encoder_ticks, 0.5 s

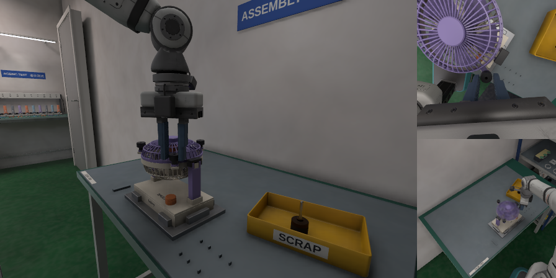R joints 43 13 107 0 60 -63, 398 -320 166, 0 0 -100, 33 -94 -1, 26. Torso joints 372. Base. Camera 98 -593 275, 83 53 -19, 54 -84 1
2542,2196,3267,2048,2732,1333,26,372,0,0,2048

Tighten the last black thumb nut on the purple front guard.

2540,2204,3256,2045,2735,566,26,372,0,0,2048
